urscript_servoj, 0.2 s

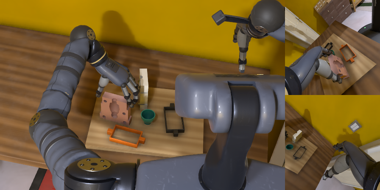R joints 98 34 -70 107 -113 99 -112, 555 -103 1166, 0 0 -100, 100 -1 0, 96, tips 15 -12 123, 21 106 124, 4 106 125, -13 107 122, -28 104 102. L joints 59 28 -38 57 85 -101 -87, 607 228 913, 0 0 -100, 27 96 0, 96, tips 15 9 124, 21 -101 126, 4 -103 125, -12 -103 122, -28 -102 103. Torso joints 702. Base. Camera -407 141 1961, 70 0 -71, 4 -100 4
servoj([1.7154, 0.5914, -1.2293, 1.8717, -1.9675, 1.7301, -1.9617]) # right
rq_move(0) # right
set_thumb([0.015, -0.012, 0.123]) # right
set_index([0.021, 0.106, 0.124]) # right
set_middle([0.004, 0.106, 0.125]) # right
set_ring([-0.013, 0.107, 0.122]) # right
set_little([-0.028, 0.104, 0.102]) # right
servoj([1.0377, 0.4938, -0.6596, 0.9925, 1.4793, -1.7703, -1.5157]) # left
rq_move(1) # left
set_thumb([0.015, 0.009, 0.124]) # left
set_index([0.021, -0.101, 0.126]) # left
set_middle([0.004, -0.103, 0.125]) # left
set_ring([-0.012, -0.103, 0.122]) # left
set_little([-0.028, -0.102, 0.103]) # left
set_torso([0.702])
set_base([0.000, 0.000, 0.0000])

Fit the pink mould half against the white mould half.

servoj([1.0283, 0.4923, -0.6608, 0.9854, 1.4748, -1.7603, -1.5276]) # left
rq_move(0) # left
set_index([0.021, -0.104, 0.125]) # left
set_ring([-0.013, -0.103, 0.122]) # left
set_base([0.000, 0.000, 0.0003])
